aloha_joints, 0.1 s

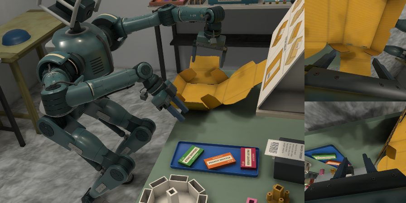R joints 111 54 -107 112 -112 64 -119, 551 -228 815, 62 3 -78, -6 100 0, 44. L joints 101 12 -88 47 -78 109 -49, 562 114 847, -19 -1 -98, -98 -4 19, 110. Torso joints 157. Base. Camera 907 -1183 1529, -37 76 -53, 92 36 -14
[1.769, 0.206, -1.530, 0.824, -1.358, 1.910, -0.863, 1.00, 1.942, 0.947, -1.875, 1.952, -1.952, 1.117, -2.075, 0.40, 0.157, 0.000, 0.000, 0.000]

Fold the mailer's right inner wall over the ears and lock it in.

[1.765, 0.215, -1.531, 0.832, -1.362, 1.907, -0.865, 1.00, 1.937, 0.934, -1.870, 1.925, -1.948, 1.109, -2.086, 0.40, 0.157, 0.000, 0.000, 0.000]
